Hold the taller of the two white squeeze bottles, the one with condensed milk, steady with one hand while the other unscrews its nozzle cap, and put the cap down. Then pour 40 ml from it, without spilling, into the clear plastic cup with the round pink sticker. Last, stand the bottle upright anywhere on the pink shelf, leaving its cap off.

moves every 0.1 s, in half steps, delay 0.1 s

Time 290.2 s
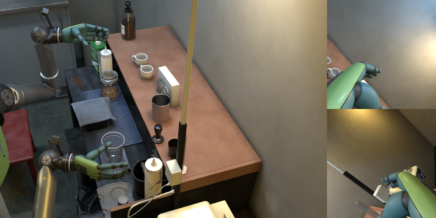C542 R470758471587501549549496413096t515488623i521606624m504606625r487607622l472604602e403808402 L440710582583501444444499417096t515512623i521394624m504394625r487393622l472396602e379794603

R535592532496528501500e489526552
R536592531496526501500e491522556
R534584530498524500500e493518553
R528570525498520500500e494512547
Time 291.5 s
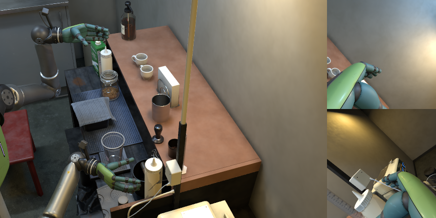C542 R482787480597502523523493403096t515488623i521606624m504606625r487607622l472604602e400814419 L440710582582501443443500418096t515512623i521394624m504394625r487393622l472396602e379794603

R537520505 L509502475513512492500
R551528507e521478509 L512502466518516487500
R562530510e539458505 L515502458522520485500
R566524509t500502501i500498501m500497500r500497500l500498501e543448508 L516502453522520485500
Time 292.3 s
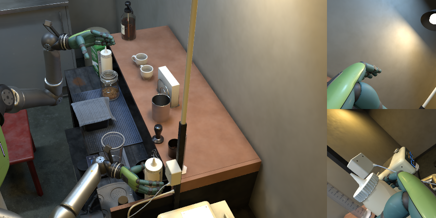C542 R505795484597502523523493403092t515493624i521599625m504601625r488601622l472601604e410801426 L446711564565507424427536442096t515512623i521394624m504394625r487393622l472396602e382801597

R523502505i500495500m500495500r500495500l500496502e497502523 L516500453522520485500
R515502504t500504500i500495500m500495500r500495500e496502515 L516500453524522485500
Rt500505500i500495500m500495500r500495500l500498501 L516502453524522485500
Rt500506500i500495500m500495500r500495500l500498501 L516502453524520485500
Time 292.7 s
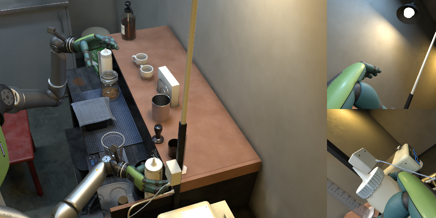C542 R509795484597502523523493403079t515500624i521592625m504594625r488594622l472598606e410802429 L449711553553515417425553462096t515512623i521394624m504394625r487393622l472396602e384800597

Ri500495500m500495500r500495500 L516500451524520483500
Rt500505500i500495500m500495500r500495500l501497501 L516500453524522483500
Rt500505500i500495500m500495500r500495500l501496502 L518500453524522485500
Rt500505500i500495500m500495500r500495500 L516500453522520485500
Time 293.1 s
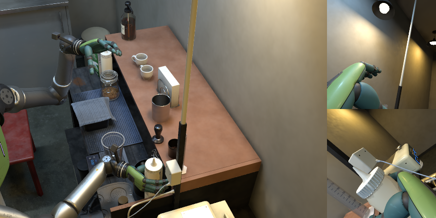C542 R509795484597502523523493403066t515506624i521586625m504588625r488588622l473594607e410802429 L453712542542526413428568485096t515512623i521394624m504394625r487393622l472396602e389796597

Rt500505500i500495500m500495500r500495500l500496502 L516498451522520485500
Rt500505500i500495500m500495500r500495500l500492501 L516500451524520485500
Rt500499500i500495500m500495500r500495500l500497501 L516500451524520485500
Ri500495500m500495500r500495500l500503499 L516500451524520485500
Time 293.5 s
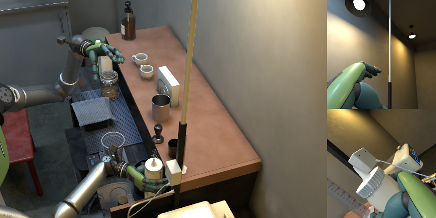C542 R508795484597502523523493403056t516510624i521580625m504582625r488582622l473587609e410802429 L456712531532537413436576509096t515512623i521394624m504394625r487393622l472396602e396791595

Ri500495500m500495500r500495500 L516498451524522483500
Ri500495500m500495500r500495500 L516500451524522485500
Ri500495500m500495500r500495500 L516500451522520485500
Ri501500500m500495500r500495500 L516500451522520485500t500498501i500502501m500503500r500503500l500502501
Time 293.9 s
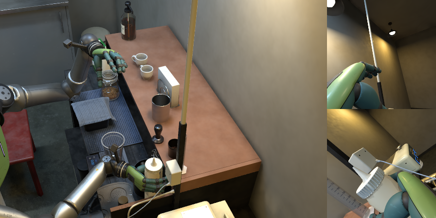C542 R508795484597502523523493403052t515507624i521573625m504575625r488575622l473593608e410802429 L459713519522551417450579536096t515512623i521394624m504394625r487393622l472396602e407785590

Ri500502500m500495500r500495500 L516500451524520485500t500492501i500508501m500508500r500509500l500506503
Ri500502500m500495500r500495500 L514500454524520483500t500494502i500503501m500501500r500506500l500504502
Rm500495500r500495500 L513500458524520483500t500470503i500515503m500509500r500506500l500505502
Rm500495500r500495500 L511500460524520485500t500496500i500504500m500504500l500499500
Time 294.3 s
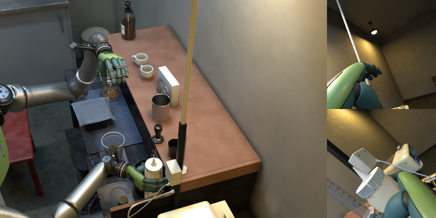C542 R508795484597502523523493403050t515507624i521576625m504568625r488568622l473593608e410802429 L462713510516564425467575557075t515494627i521406627m504402625r488402622l472402605e417777583

Rm500495500r500495500 L509502462524520485500i500502499m500505500r500503500l500502501
Rm500495500r500495500 L508504467522520485500t500509499i500496499m500501500
Rm500495500r500495500 L506504473520518487500t501477499i500511501m500509500
Rm500495500r500495500 L505502479517514490500t500502499i500500499m500501500
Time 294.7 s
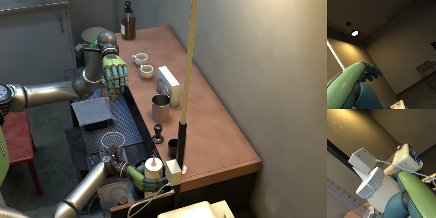C542 R509795484597502523523493403047t516507624i521576625m504563625r488563622l472593608e410802429 L464714504514573433482568571074t515495626i521407627m504406625r488403622l472403606e424770576

Rm500495500r500495500 L502502488511510492500m500498500l501501501
Rm500495500r500495500 L501502492507506495500i500493499
Rm500495500r500495500 Ll501500500
Rm500495500r499500500 Ll500499500
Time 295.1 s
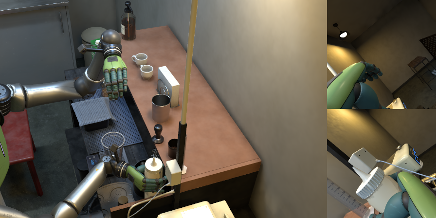C542 R508795484597502523523493403044t516507624i521576625m504557625r488558622l472593608e410802429 L464715502513577438489564576082t515501624i521404625m504404625r488403622l473404606e426767574

Rm500495500r500501499
Rt500514499i500495499m500497498r500502499
Rt502539492i499482496m500492495l500498501
Rt505557479i499471491m501486491r500496499l500497501
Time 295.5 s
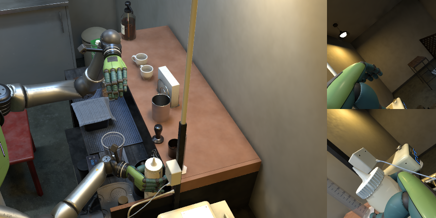C542 R508795484597502523523493403025t516520623i520567623m504554624r488560621l472592608e410802429 L464715502513577437489564576083t515502624i521404626m504404625r488403622l473404607e426767574

Rt506554474i499472489m501482489r501493497l500495502 L502500500
Rt505548478i500479493m501482490l501493502
Rt504544480i500484495m500484491r500498499
R500500500i501485496r500496499l501497501
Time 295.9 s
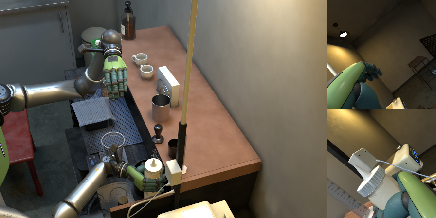C542 R509795484597502523523493403016t517525621i520561621m504550622r488556620l472586610e410802429 L464715502513577437489564576083t515502624i521404626m504404625r488403622l473404607e426767574

R498494500 L500500498504504497500
R496486501t504545478m501486492r500497499l501500500e507490495 L499502494507506495500
R492474499m501487493r500501500e515480488 L500504488513512490500
R488464500e520472481 L500506486518516487500
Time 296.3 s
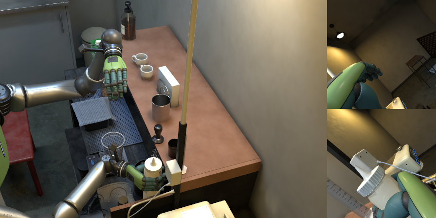C542 R507791485597502523523493403016t518525621i521561621m505550622r488557620l473588610e411800428 L464716500513581442497558581083t515502624i521404626m504404625r488403622l473404607e427765572

R481454496t503545479r500498500l500499500e525464476 L500506484522520485500
R473442498r501495498e529454472 L500508484524520485500
R464434499e532444469 L498508484526522484500
R457428498t502545479m500487494r500501500e525452474 L498510486526522484500
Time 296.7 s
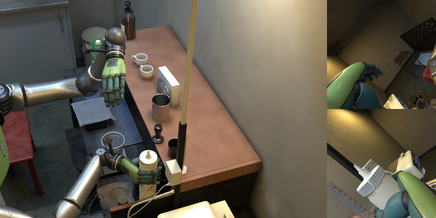C542 R502781484597502523524493403016t519525621i521561621m505550622r488555619l473587610e417790421 L464717498515588454514544589083t515502624i521404626m504404625r488404622l473404607e431757567

R455422498t501545479i499485496r500498500l500501500e512474486 L498510486524522485500
R454420500e503494496 L498510486524520483500
R454424504496492499500e495510493 L498508488522518485500e505464489
R456434506492482497500i499484495r500501500e490522483 L497506490518516487500e498462502
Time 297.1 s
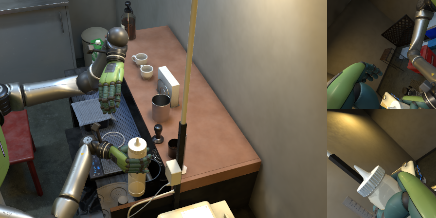C542 R491764484597503526526492404016t517525621i521562622m504551623r488556620l472589609e418788419 L464720495519593468532525591083t515502624i521404626m504404625r488404622l473404607e432750562

R467452506489474495500e491516465 L499504494513512492500e497470506
R475470507487468496500t502544480m501487493r500499499l501499500 L499504496507506495500e497480504
R483486506485466496500r500495498 L500502498504502497500
R483492508485466496500
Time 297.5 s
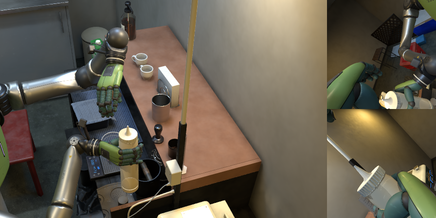C542 R485756487589504546546482413016t516525621i520562621m505551623r488556620l473589609e417789409 L464721495522594473539517591083t515502624i521404626m504404625r488404622l473404607e432745563

R485494508487466496500
R485492508487468496500i500485496m500488494r500498499l501501500e494484442
R485492508486468498500e494478442
R485492510486466498500e492476443
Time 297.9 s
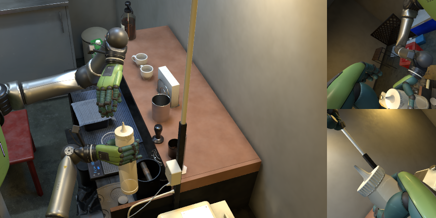C542 R481755489575507566565473429016t516525621i520562622m502550622r488555619l473589609e416786397 L464720494522594473539517591083t515502624i521404626m504404625r488404622l473404607e432745563

R487494508485466496500e491476445
R487494508487468496500r501499500l500501500e491474449
R487492508490470497500
R489494506490476497500
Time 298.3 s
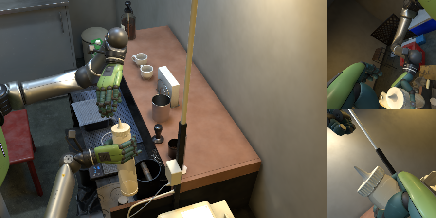C542 R477754492555512582580464452016t515525621i520562622m502550622r488555620l472591609e414781386 L464720494522594473539517591083t515502624i521404626m504404625r488404622l473404607e432745563

R492494503492482499500
R496498503494488499500
R498498502
hold
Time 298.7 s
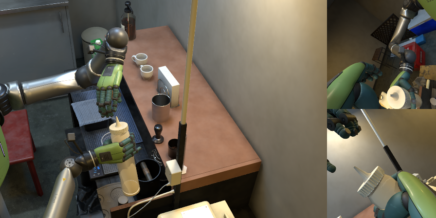C542 R476753493549515586583462459016t515525621i520562622m502550622r488555620l472591609e413779383 L464720494522594473539517591083t515502624i521404626m504404625r488404622l473404607e432745563

hold
Ri501485496m503489495r500499500l499500500
hold
R500500500 L502506498
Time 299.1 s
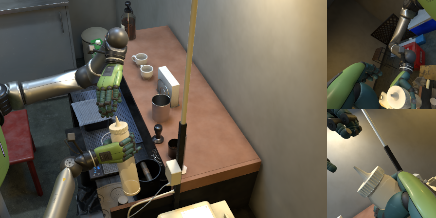C542 R476753493550515586583462459016t514526621i521562622m502551623r488556620l472591609e413779383 L464720494522594473539517591083t515502624i521404626m504404625r488404622l473404607e432745563

Rm503488494r500499500l500498501 L504516497
L509530493498500502500
Rr501500500l500499500 L513542490496502503500
Rr500501500l500501500 L513550488496502503500
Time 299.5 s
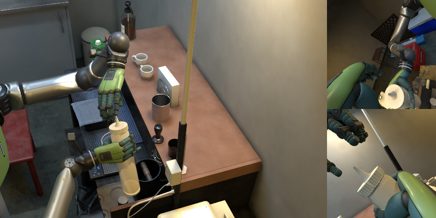C542 R476753493550515586583462459016t514525621i521562622m502551623r488556620l471591609e413779383 L466726493521594472539518590083t515502624i521404626m504404625r488404622l473404607e432750564

L512554486
L512550486498500502500
Ri499485496r501498500 L509540489t500497500i500501500m500502500r500502500l500502501
L505528491t500494500i500504500m500505500r500505500l500505502
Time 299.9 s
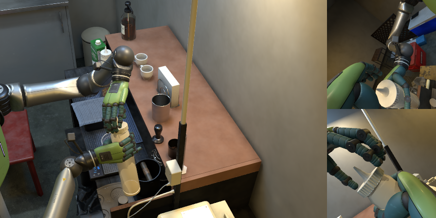C542 R476753493550515586583462459016t515526621i520563622m502551623r488557621l471592608e413779383 L468738490519594471539520590080t515500624i521405626m504405625r488405622l473405607e432757564

L503518496t500494500r500505500
Rt503543481r500502500 Lt500494500i500504500m500505500r500505500l500504502
L500502498t500494500i500504500m500505500r500505500l500504501
Lt500495500i500504500m500505500r500505500l500505501
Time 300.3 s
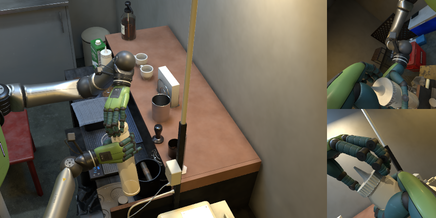C542 R476753493550515586583462459016t514526621i520563622m502551623r488558621l471592608e413779383 L468739490519594471539520590068t515494624i521410626m504411625r488411622l473412609e432759564

Rr501496499 L500500500t500495500i500504500m500505500r500505500l500502500
Rr501494498 Lt500500501i500504500m500505500r500505500l499499499
Rr501496499 Lt500501500i500504500m500505500r500505500l499497498
Rr501500500 Lt500501500i500504500m500505500r500505500l499497498
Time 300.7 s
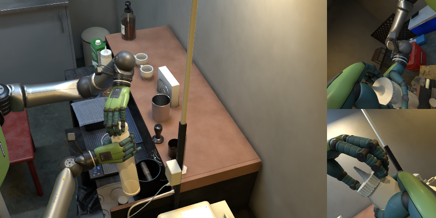C542 R476753493550515586583462459016t514526621i520563622m502550623r488556620l471592608e413779383 L468739490519594471539520590061t515492625i521415626m504417625r488418622l473417611e432759564

Lt500501500i500504500m500501500r500505500l499497498
Li500504500m500499500r500505500l499494498
Rr500498499 Li500505500r500505500l499492498
Lt500488499i500505499m500504499r500501500
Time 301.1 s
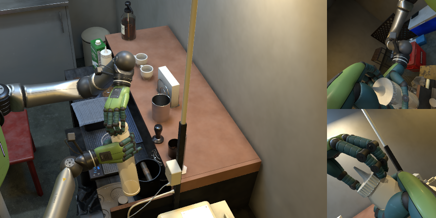C542 R476753493550515586583462459016t514526621i520563622m502551623r488557620l471592608e413779383 L468739489519594471539520590061t515493625i521418626m504417626r488423622l473415610e432759564

Lt502462493i500518497m500511498l499496499
Lt505442479i499530493m500517496l500501500
Lt507439474i499535491m500519495
Lt507439472i498538489m501523494r500501500l500502501
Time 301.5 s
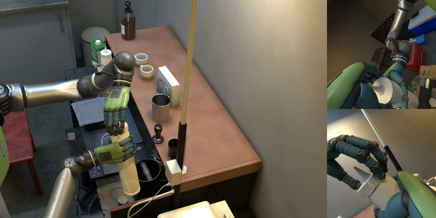C542 R476753493550515586583462459016t514526621i520563622m502551623r488556620l471592608e413779383 L468739490519594471539520590054t515487624i522418625m503418625r488423622l473413610e432759564

Li498539488m501524494r500504500l500503501
L500498498497490504500
R500500502498500500500 L500498498495476509500t508440471i500540488m502525493r500509498l500501500
L500498498493466511500
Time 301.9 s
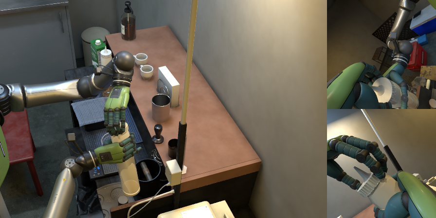C542 R476753493549515586583462459016t514526621i520563622m502551623r488556620l471592608e413778382 L468739490519594471532522592054t511488624i522419625m503418625r487425622l473415610e431760565

L500498498491462511500e486508532
L500500498491460511500
L500500498492458513500t517438470i495535488l500501500
L502498498492456513500
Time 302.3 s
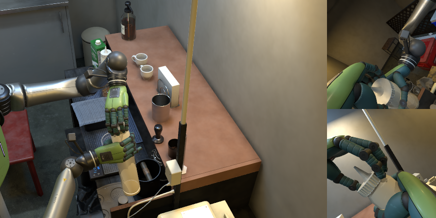C542 R476753493547515587584463461016t515526621i520563622m502550623r488556620l471592608e413778382 L468739489519594471504529596052t501488623i527423625m506419625r487425621l472415610e428762571

L502498498492456513500t525438470
L502498500492454513500t529438470l500501500
L504498499490452513500
R500502498 L504498499488440518500
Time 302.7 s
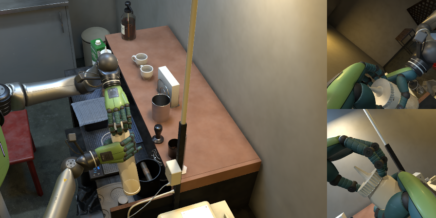C542 R476753493545516588585463462016t514526621i520563622m502550623r488556620l471592608e413777381 L468739488519594470474534590048t494486621i529426625m507419625r487425621l472416610e425762576

L504498499487426522500t534439471i491532489m497525493r501509499
L504498499485414526500
L504498499484404530500
L501498496482402531500t524437468i494537487m500522493r501503499
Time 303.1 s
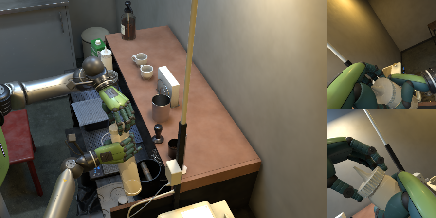C542 R476753493547515587584462461016t514526621i520562622m502550623r488556620l471592608e413778381 L469739489518594471424533556053t516489625i523420626m502422625r487431621l472417610e424759578

L499498494482404529500t515436467m502519494r500492501
L499498494482406529500e529446448
L501498492482406531500t502439470i501539488m503515495r500500501e520414455
L501496490482406531500t497441472m504515495r501508498e509384462
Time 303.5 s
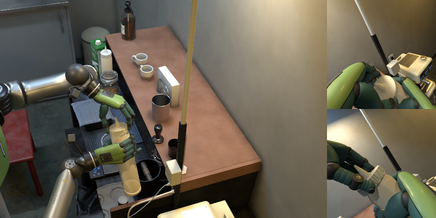C542 R477753491549514586583463459016t515526621i520563622m502550623r488556620l471592608e412778381 L469739489519594470403512479049t531485623i517417625m500424625r487427622l472417610e429746571

L501494494484408528500t495442472i503541488r501509498e499374460
L503496496485420524500t495442472m505516495r500498500e493392461
L504496497489434520500e489412465
L504496499492458513500t497442472i501542487m505518494r500495501e491444475
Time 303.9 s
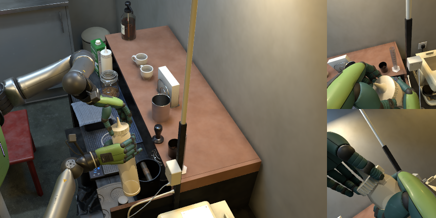C542 R477753492549515586584464459016t515526621i520563622m502550623r488556620l471592608e413778382 L469739488519594470425495434052t524485624i519416625m500421625r488429621l472417610e427724564

Lt499442472m505520494r500503500
L504498499500496502500t499442472r500507499
Lm505522493r500505499
L500500500500500500500t498442473r500497500
